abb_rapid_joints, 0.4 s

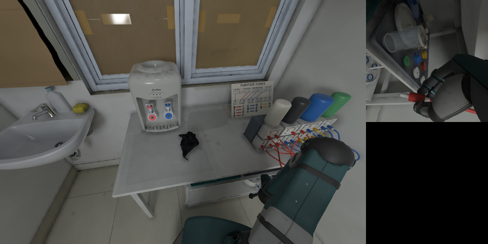R joints 35 52 134 -63 -41, 437 -274 584, 12 -57 -82, 98 -4 18, 7, tips 15 33 124, 21 57 125, 4 52 124. Torso joints 437. Base. Camera 22 190 1397, 73 15 -66, 20 -98 0
MoveAbsJ [34.8,52.3,134.0,-63.2,-41.1], vmax, fine, tool0;
g_MoveTo 6.6;
Set_thumb [14.7,32.9,123.8];
Set_index [21.4,56.8,124.8];
Set_middle [4.2,52.1,124.3];
Set_torso [437.5];
Set_base [0.0,0.0,0.0];

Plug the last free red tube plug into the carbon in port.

MoveAbsJ [44.4,39.4,132.6,-36.0,-26.2], vmax, fine, tool0;
g_MoveTo 0.0;
Set_thumb [16.7,47.9,119.8];
Set_index [20.3,46.0,120.9];
Set_middle [4.4,49.2,123.0];
Set_base [-0.1,0.0,0.0];
